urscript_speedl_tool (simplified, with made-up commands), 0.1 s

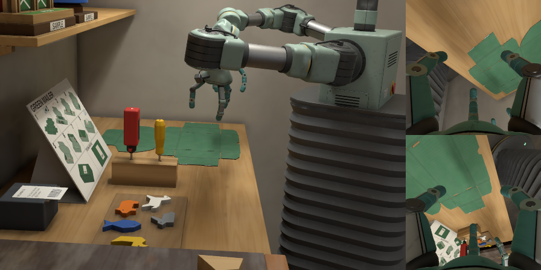R 96 351 1895, -1 99 -12, 52 -9 -85, 110, tips 0 -63 147, 55 31 147, -55 31 147. L 46 369 1627, -9 98 16, -98 -12 17, 107, tips 0 64 147, 53 -30 146, -53 -30 146. Base. Camera 1438, 1 27 96, 100 -5 0

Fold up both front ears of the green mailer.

right: speedl(in_tool([0.094, -0.085, 0.087, -0.08, -0.04, -0.75]), a=5)
right: rq_move(74)
right: set_thumb([0.000, -0.010, 0.000])
right: set_index([-0.022, -0.008, 0.000])
right: set_middle([0.022, -0.008, 0.000])
left: speedl(in_tool([-0.073, -0.031, 0.099, 0.04, -0.06, 0.15]), a=5)
left: rq_move(99)
left: set_thumb([0.000, -0.067, 0.000])
left: set_index([-0.121, 0.068, 0.000])
left: set_middle([0.121, 0.068, -0.001])
set_base([0.000, 0.000, 0.00])
